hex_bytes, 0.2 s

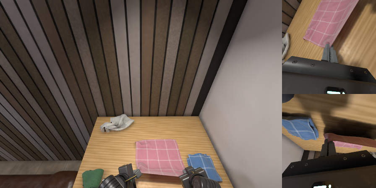R 230 709 253, -1 83 56, -94 18 -29, 2. L -18 709 254, 44 71 54, 26 48 -84, 2. Base. Head 0 38. Camera 1610, 0 62 79, 100 0 0

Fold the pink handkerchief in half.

9268687EA7C286081BFFF7C19257D779E7D082EFFF800800800800800
